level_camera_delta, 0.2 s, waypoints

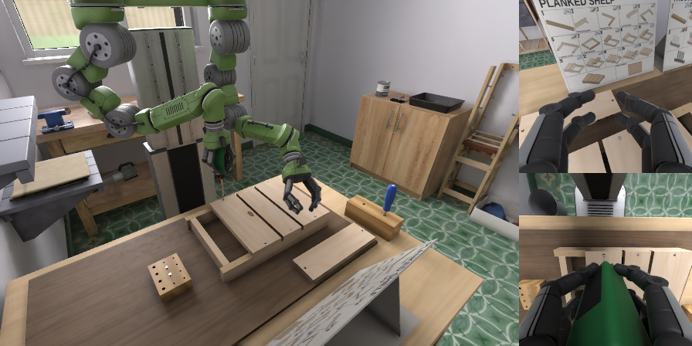R -145 479 832, 3 100 0, 80 -3 60, 18, tips 21 -16 144, 18 18 145, -18 16 145, -18 -17 145. L 136 515 650, 19 58 -79, -97 0 -23, 30, tips 18 23 147, 18 -23 147, -18 -23 147, -18 23 147. Base. Camera 700, -1 52 86, 100 1 0

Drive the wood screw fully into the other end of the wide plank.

R498513499500501500485t497535477i500447458m500450458r500551458 L501500499500500500501t500500500i500500501m500500500r500500500 B500500500
